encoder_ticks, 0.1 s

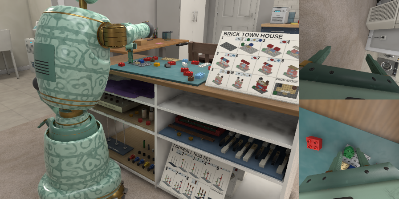R joints 109 -6 -95 61 126 -104 -22, 575 73 819, 1 0 -100, 85 53 0, 43. L joints -14 0 3 62 114 81 17, 18 392 361, -43 63 -64, -4 70 72, 110. Torso joints 163. Base. Camera -659 -1045 1148, 74 57 -36, 61 -79 -1
3289,1980,970,2747,3482,860,1800,43,1884,2053,2085,2758,3350,2967,2246,110,163,0,0,2048

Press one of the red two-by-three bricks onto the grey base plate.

3307,1991,976,2761,3503,844,1811,43,1884,2053,2085,2757,3350,2967,2246,110,163,0,0,2048
